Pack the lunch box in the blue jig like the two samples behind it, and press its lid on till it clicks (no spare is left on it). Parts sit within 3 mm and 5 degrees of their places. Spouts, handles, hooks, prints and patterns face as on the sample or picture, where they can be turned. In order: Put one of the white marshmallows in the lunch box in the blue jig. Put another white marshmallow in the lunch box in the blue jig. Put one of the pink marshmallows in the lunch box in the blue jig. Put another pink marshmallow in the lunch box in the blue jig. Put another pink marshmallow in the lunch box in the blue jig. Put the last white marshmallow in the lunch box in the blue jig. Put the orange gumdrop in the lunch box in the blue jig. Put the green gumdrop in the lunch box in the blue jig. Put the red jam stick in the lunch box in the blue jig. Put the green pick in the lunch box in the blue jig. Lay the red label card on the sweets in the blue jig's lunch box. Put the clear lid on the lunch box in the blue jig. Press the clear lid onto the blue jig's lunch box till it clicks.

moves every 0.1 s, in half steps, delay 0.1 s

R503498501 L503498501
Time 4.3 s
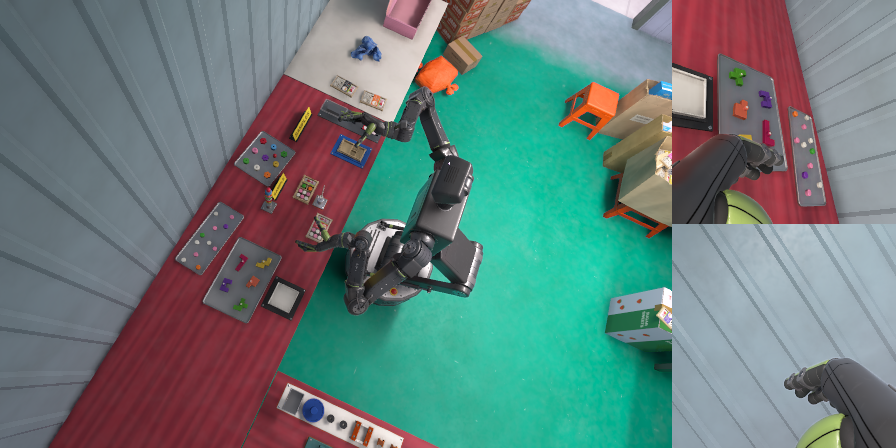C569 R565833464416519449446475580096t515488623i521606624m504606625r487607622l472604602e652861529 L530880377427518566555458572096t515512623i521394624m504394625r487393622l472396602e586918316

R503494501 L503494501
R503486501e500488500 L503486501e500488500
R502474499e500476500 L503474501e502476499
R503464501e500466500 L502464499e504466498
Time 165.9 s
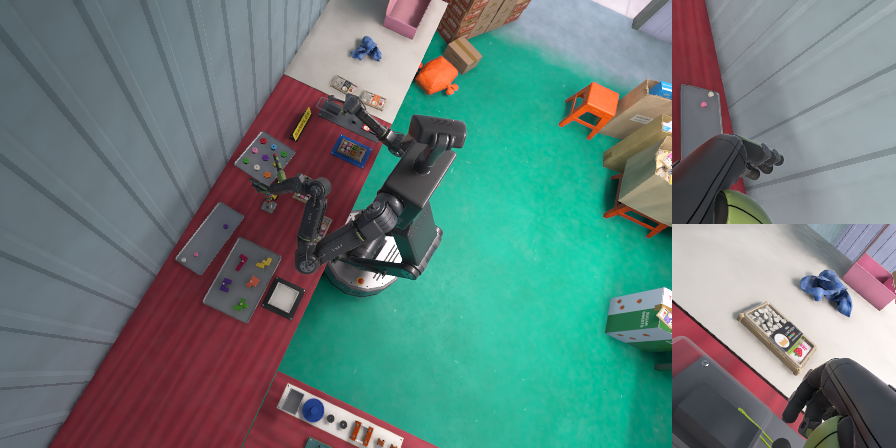C569 R578930556494600504528498596006t517532606i518562608m506543574r490540566l478539560e639909498 L487833417440518578567458561096t515512623i521394624m504394625r487393622l472396602e531871346

R502498500500500500500
hold
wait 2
R509506511
R515514521
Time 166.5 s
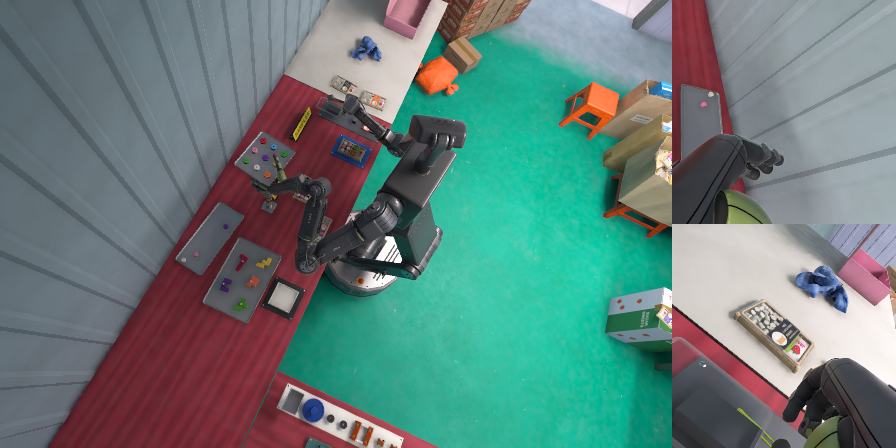C569 R578930556494600504529498596007t517531606i518563608m506543574r490540566l478539560e638908498 L487833417440518578567458561096t515512623i521394624m504394625r487393622l472396602e531871346

R517520519
R511524511
R502528502500500502500e512500505
R495530492e515498511
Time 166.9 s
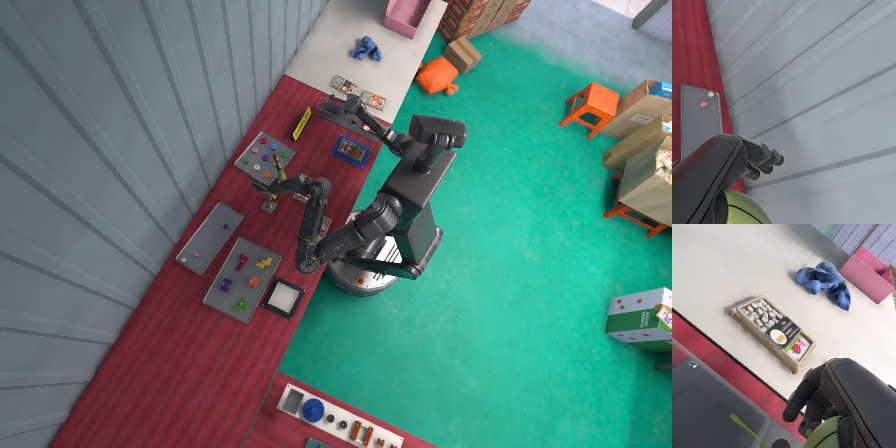C569 R581934560494600504529498596007t517531606i518563608m506543574r490540566l478539560e641909498 L488833417440518578567458561096t515512623i521394624m504394625r487393622l472396602e531871346

R493528490e509500507
R495522490t500505500i500495500
hold
Ri501495500
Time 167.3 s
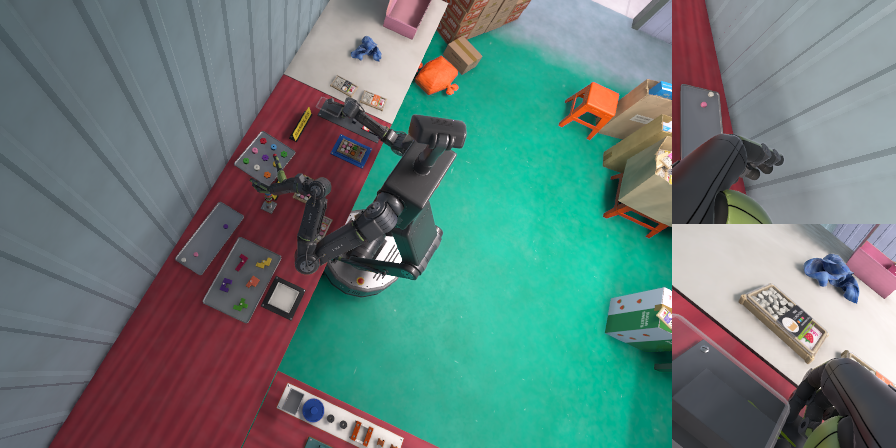C569 R579940558493600504529498596006t517532606i518562608m506543574r490540566l478539560e643909499 L487833417440518578567458561096t515512623i521394624m504394625r487393622l472396602e531871346

R502504500i501495500
Ri500495500
R502504500t500501500i500495500
Rt500496500i500496500
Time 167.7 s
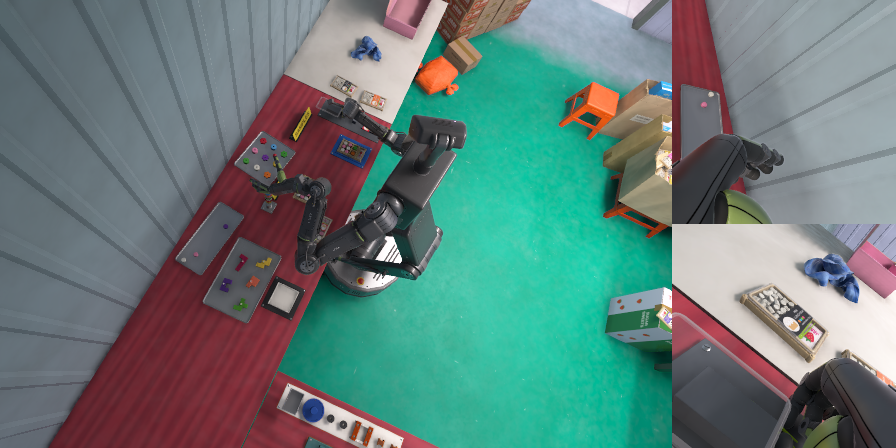C569 R579940558493600504529498596000t517536606i519556608m506543574r490540566l478539560e643909499 L487833417440518578567458561096t515512623i521394624m504394625r487393622l472396602e531871346

Rt501500499i500499499r500500499l500500499
Rt501502499i500498499m500500497r500500497l500500497
Ri500499499l501500497
Ri501498499m500500497r500500497
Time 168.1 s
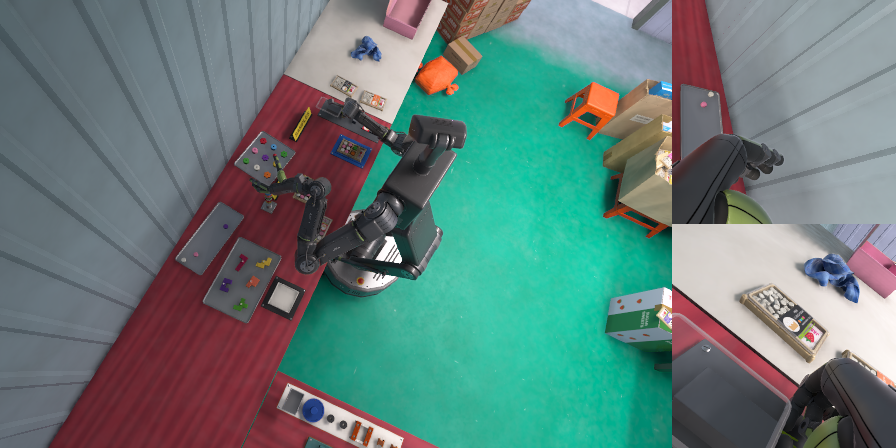C569 R579940558493600504529498596000t517535605i519554607m506543573r490540565l478540559e643909499 L487833417440518578567458561096t515512623i521394624m504394625r487393622l472396602e531871346

Rt501503499i501497499m500500497r500500497l501501498
Rm500500497l500500498
R504494502i500497499m500500497r500500497l500500498
R506486506m500500497r500500497l500500498
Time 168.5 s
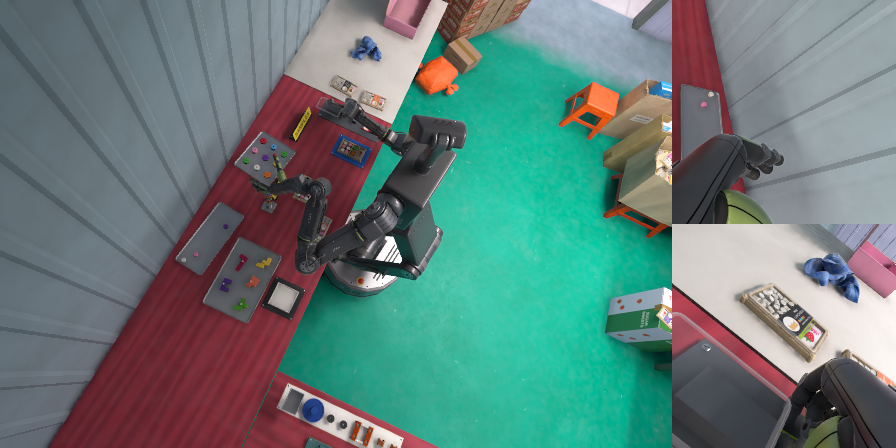C569 R579940558493600504529498596000t517536605i520554607m506544569r490540562l479540556e643909499 L488833417440518578567458561096t515512623i521394624m504394625r487393622l472396602e531871346

R515484517
R522488527t500504499i500497499m500501497r499501498l500501498
R526488526
R522484523
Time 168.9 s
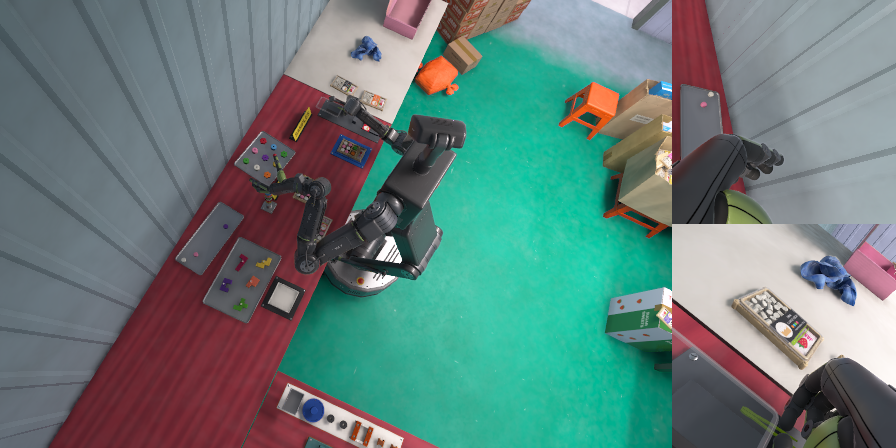C569 R581938560494600504529498596000t518536606i519554607m506544566r491540559l479540554e644908501 L487833417440518578567458561096t515512623i521394624m504394625r487393622l472396602e531871346

R513474513i501496498r500501499
R506464506
R504456494
R505456480500498498500
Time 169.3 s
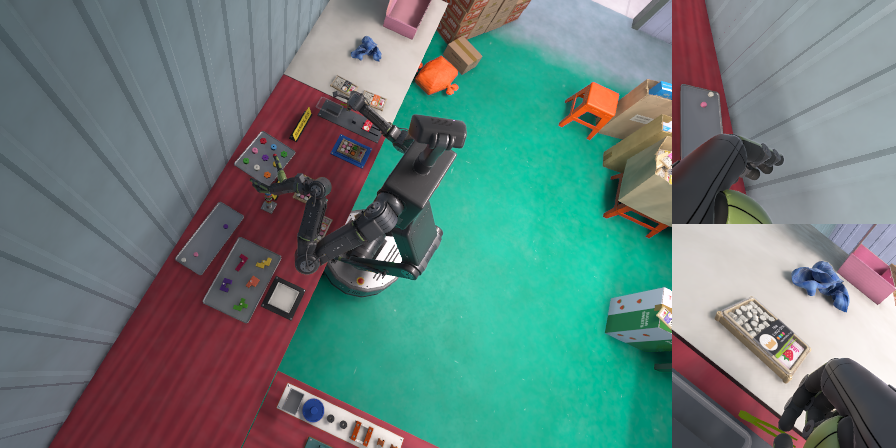C569 R584933564493600504529498596000t517536606i519553608m506545564r490542558l478541552e645907503 L488833417440518578567458561096t515512623i521394624m504394625r487393622l472396602e531871346

R509470455500488496500
R514486433498474494500e537510487
R517496421497458490500e557510486
R516500417499444488500e565506490
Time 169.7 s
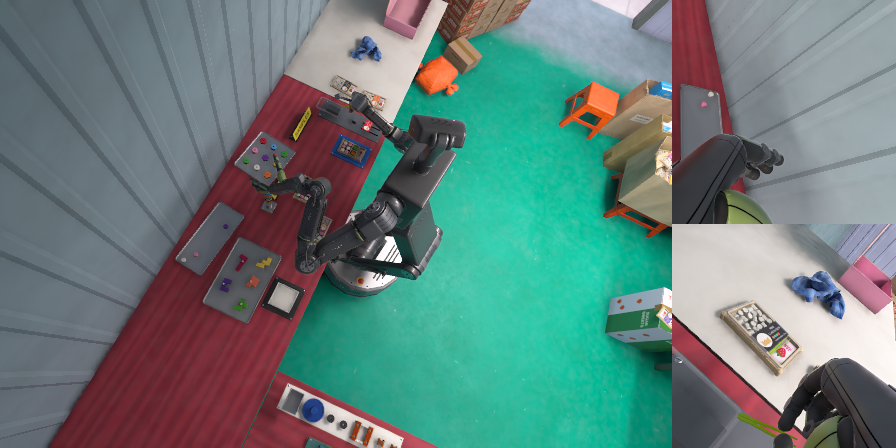C569 R586927556496600503519498598000t517536606i519553608m506545564r490542557l478541552e648908502 L487833417440518578567458561096t515512623i521394624m504394625r487393622l472396602e531871346

R517502419501438486500e570500495
R515502425503436486500
R513500429503436486500
R513500429505436486500
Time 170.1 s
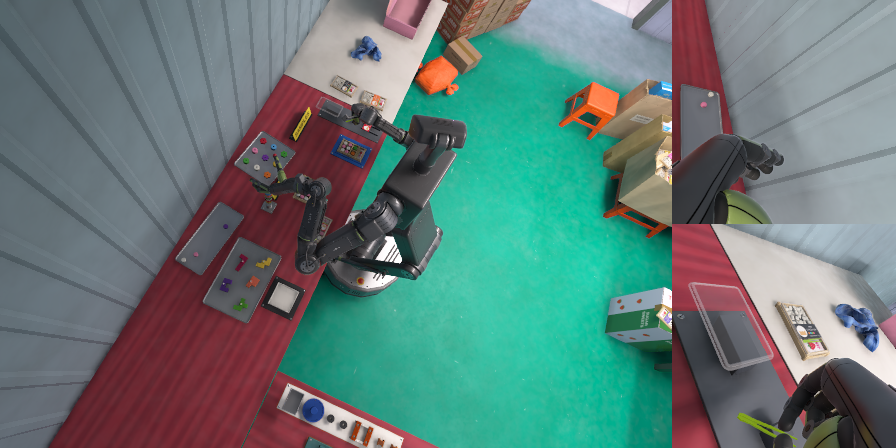C569 R589927538504600504475497597000t517536606i519553608m506545564r490542557l478541552e663909501 L488833417440518578567458561096t515512623i521394624m504394625r487393622l472396602e531871346

R513500429507438487500
R513502427507438487500
R515502423509438489500
R517504423509440491500
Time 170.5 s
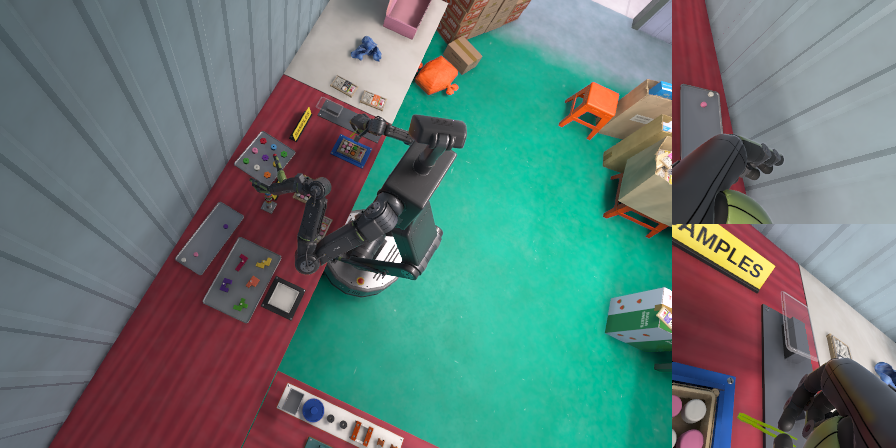C569 R592927523511599513433498574000t517536606i519553608m506545564r490542557l478541552e675905503 L487833417440518578567458561096t515512623i521394624m504394625r487393622l472396602e531871346

R517508429508450493500e543476513
R516512439506464496500e533482508
R513514455504478498500
R510510469502488500500
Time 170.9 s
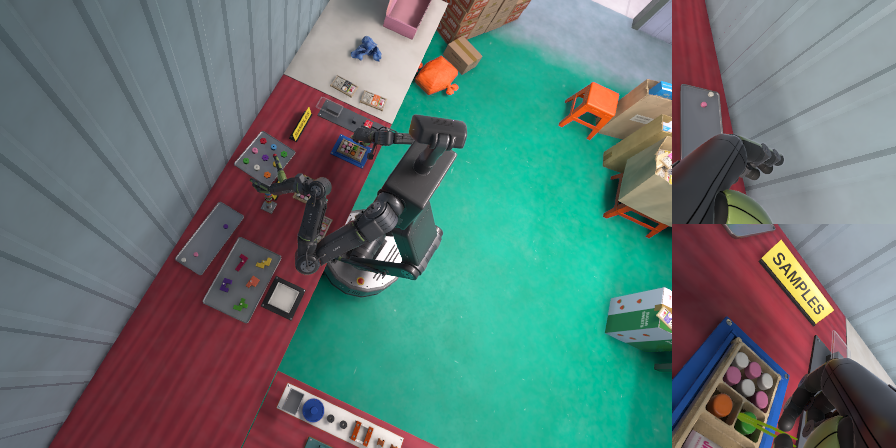C569 R595929508510597523411498545000t517536606i519553608m506545564r490542557l478541552e684901505 L488833417440518578567458561096t515512623i521394624m504394625r487393622l472396602e531871346

R507506485
R502500496
hold
hold
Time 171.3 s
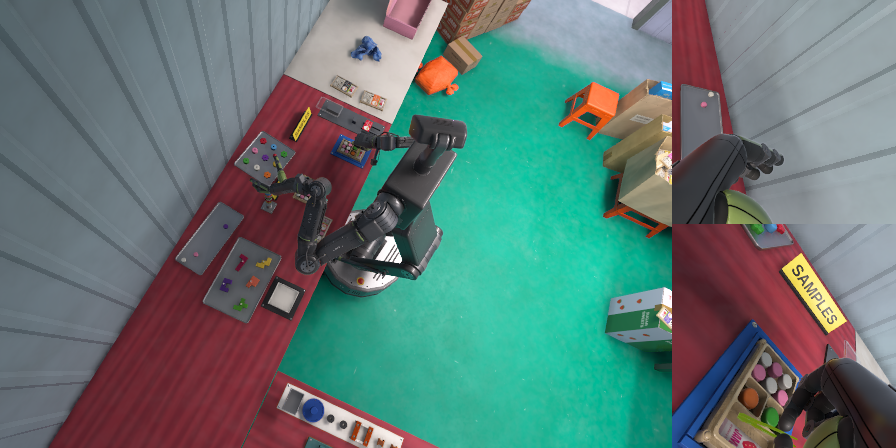C569 R596930504509596525408498540000t517536606i519553608m506545564r490542557l478541552e686900504 L488833417440518578567458561096t515512623i521394624m504394625r487393622l472396602e531871346

hold
hold
R500504496500510500500
R500508494500518500500
R498510496500514500500
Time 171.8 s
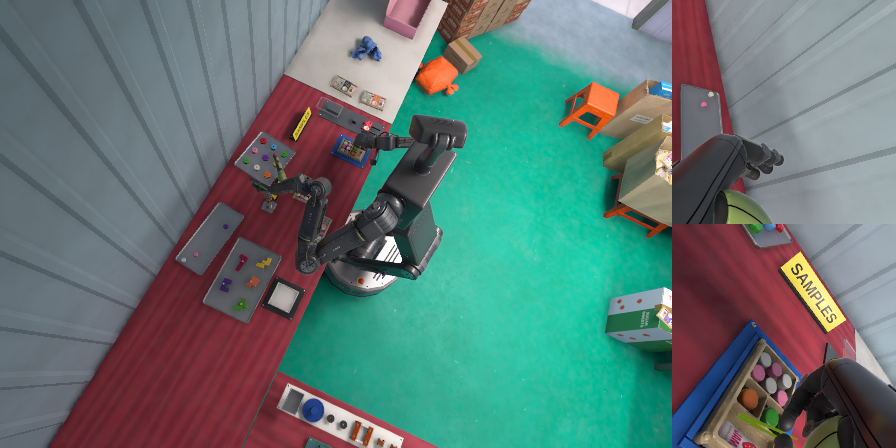C569 R596931504509597524409498542000t517536606i519553608m506545564r490542557l478541552e685901503 L488833417440518578567458561096t515512623i521394624m504394625r487393622l472396602e531871346

R500512500500508500500
R500512502
R500512502
R500508502
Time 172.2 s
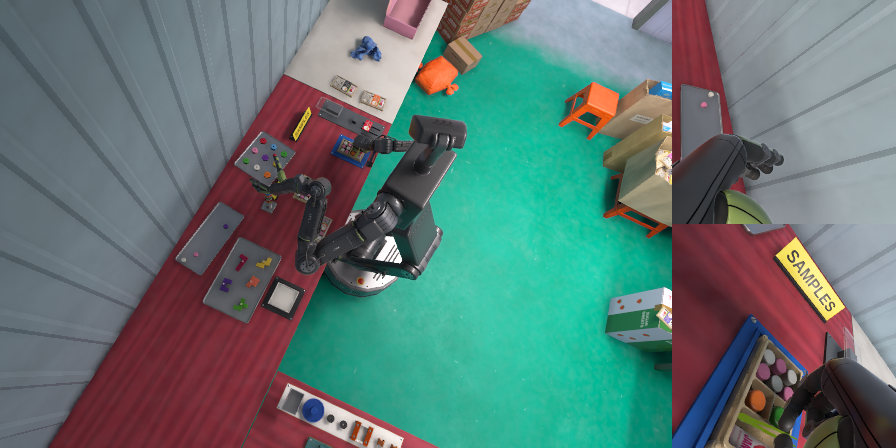C569 R596933503511597524413498549000t517536606i519553608m506545564r490542557l478541552e684904499 L488833417440518578567458561096t515512623i521394624m504394625r487393622l472396602e531871346

R500506502i500497499
Rt500501500i500499500
R502500500t500499500i500501500
Rt500496501i500503500
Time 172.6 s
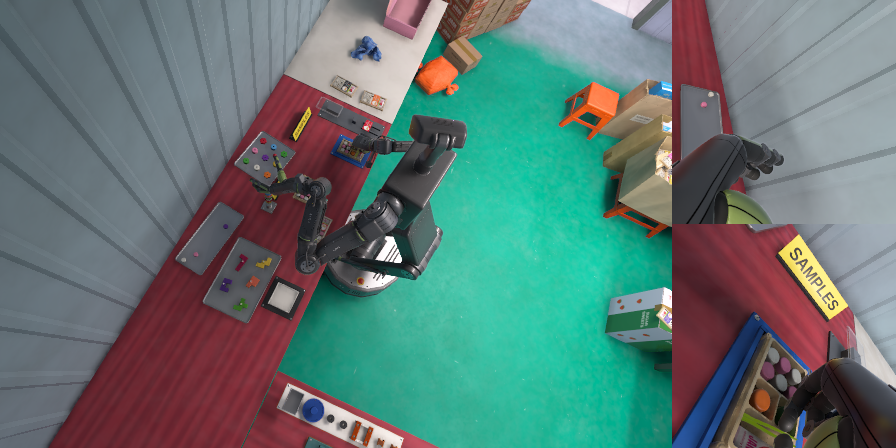C569 R596935504511597524413498549000t517536606i519553608m506545564r490542557l478541552e684904499 L488833417440518578567458561096t515512623i521394624m504394625r487393622l472396602e531871346

Rt500494500i500506499
Rt500498500i500505500
Ri499505500m500499502r500500502l500500502
Rm500499505r500498503l500500503
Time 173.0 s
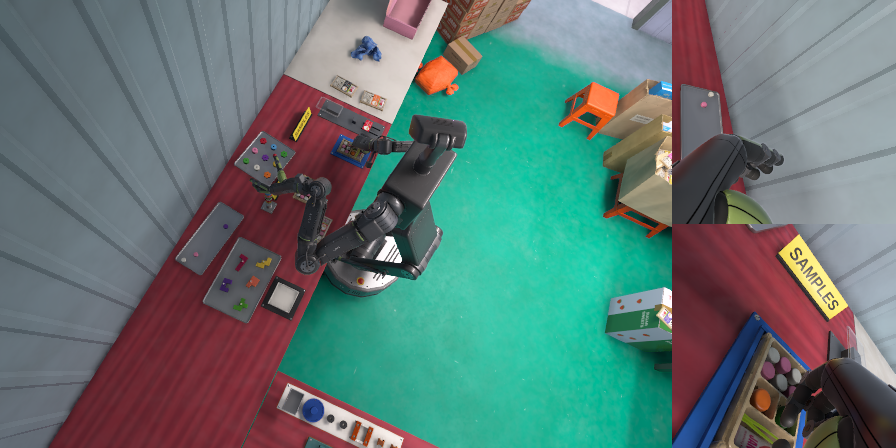C569 R596935504511597524413498549004t517532607i519557607m506545564r490542557l478541552e684904499 L488833417440518578567458561096t515512623i521394624m504394625r487393622l472396602e531871346

R502496502t500495500i498507500m500500506r500499506l500499503
R505488508t500487500i498514500m500500506l500500503
R509482517498500502500t500490499m500500505r500500504l500500502
R517484537490498505500t500492501l500500502
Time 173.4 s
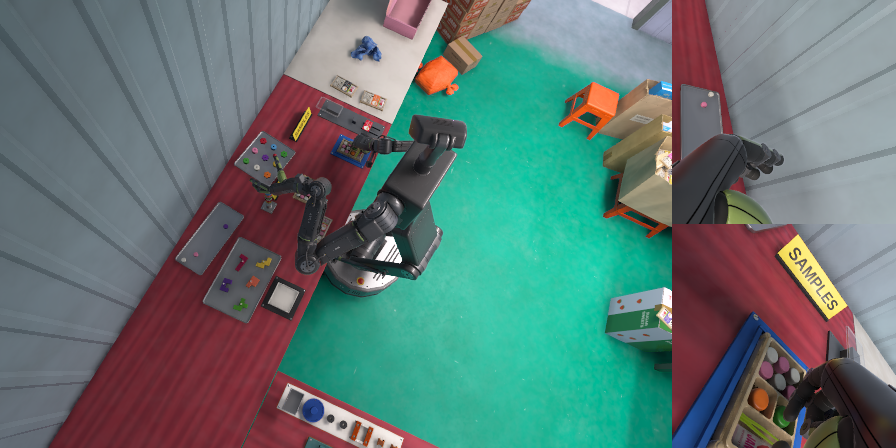C569 R596934504511597524413498549013t517528607i517566608m506544570r490540563l478540556e685903499 L488833417440518578567458561096t515512623i521394624m504394625r487393622l472396602e531871346

R524490553481496509500t500497500m500500502r500500502
R524494555475496514500
R523496551473498516500l501500501
R521498545471498518500
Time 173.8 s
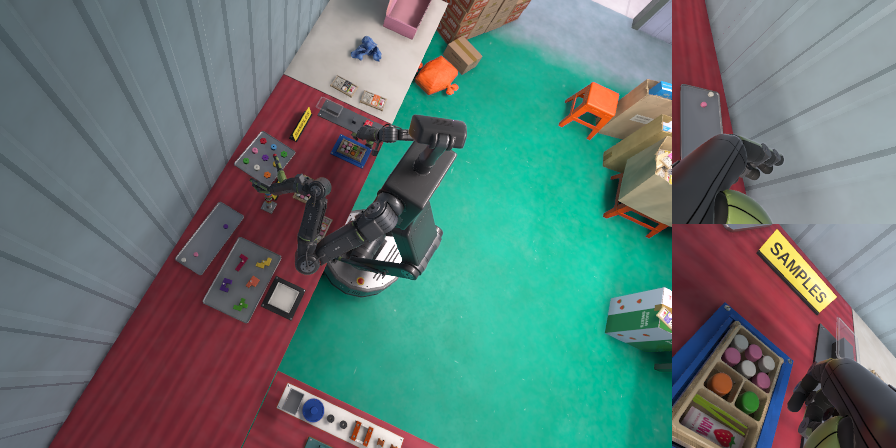C569 R600932513505599512412499547024t517520607i516574608m506544574r490540565l478540558e694893508 L488833417440518578567458561096t515512623i521394624m504394625r487393622l472396602e531871346

R519498541471496516500
R517498539471496516500l500499501
R517500537473496516500e529418540
R518500537473496516500
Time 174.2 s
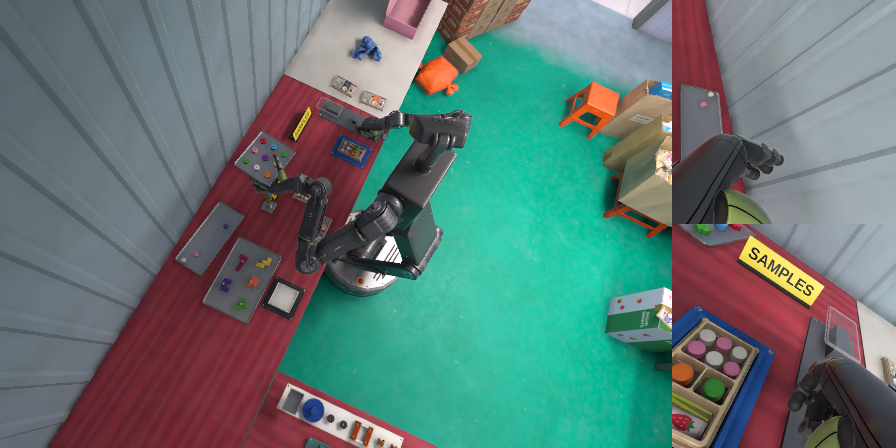C569 R603932522493599490411498546024t517520606i516574608m506544574r490541566l479540559e704877517 L488833417440518578567458561096t515512623i521394624m504394625r487393622l472396602e531871346

R517498537471498516500
R512498531477498512500
R510498525483498509500
R513500519484498507500e456400561
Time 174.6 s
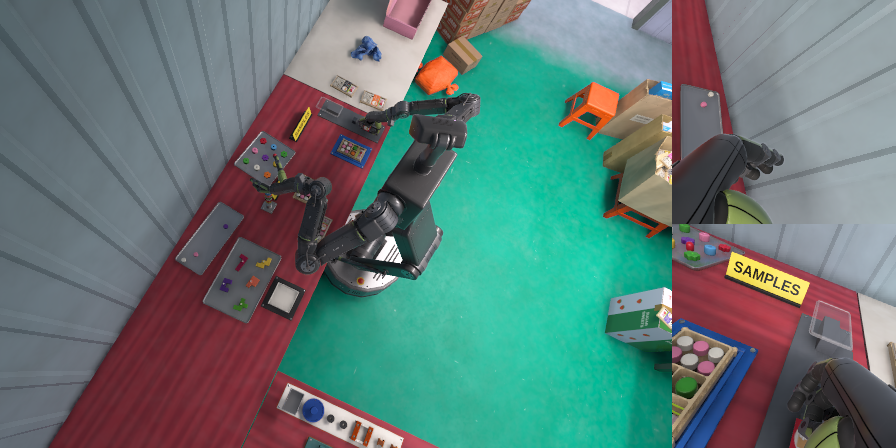C569 R606932528484595473410497544024t517520606i516574608m506544574r490540566l478539559e706858527 L488833417440518578567458561096t515512623i521394624m504394625r487393622l472396602e531871346

R511500519486500507500e413370578
R508504524488502507500e369368581
R506502528488500507500e338388565
R506500524487498509500e360434539
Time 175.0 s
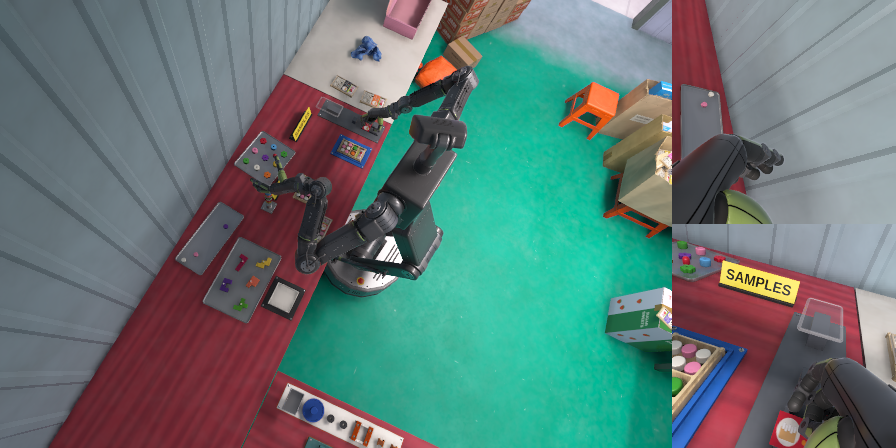C569 R609933534478590462410497544024t517520606i516574608m506544574r490540566l478539559e688833542 L488833417440518578567458561096t515512623i521394624m504394625r487393622l472396602e531871347

R506498524487498509500e413470518
R512502523488498507500
R514506525490498505500
R511508519494498504500e486516505
